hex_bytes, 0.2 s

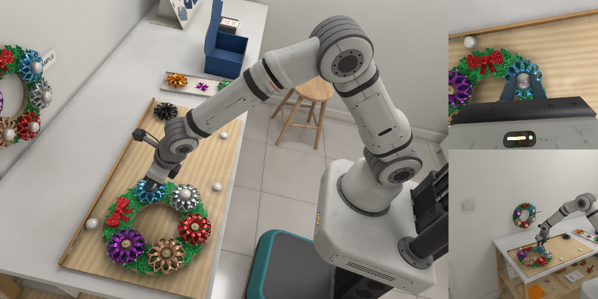R -104 710 527, -35 93 9, 24 0 97, 29. Camera 1591, 11 72 69, 99 -14 0

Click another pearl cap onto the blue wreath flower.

7FA7F1826800800800D11
